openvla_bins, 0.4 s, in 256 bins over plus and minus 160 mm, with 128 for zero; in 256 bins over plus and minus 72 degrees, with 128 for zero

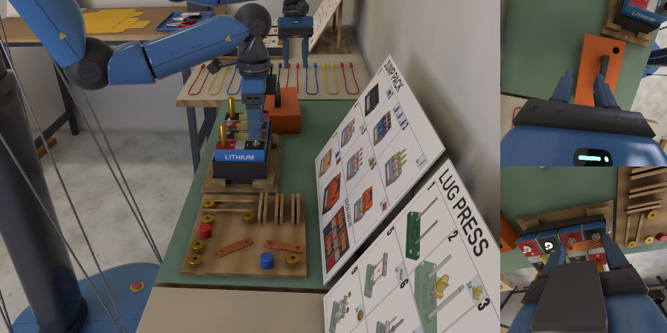R 14 -90 1018, 4 86 51, -9 51 -86, 71. L 127 -286 1279, 3 99 11, -100 2 4, 40. Base. Camera 570, -4 -86 -51

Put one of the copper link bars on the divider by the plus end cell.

129 135 132 128 128 128 161 128 128 128 128 128 128 110 128 128 128
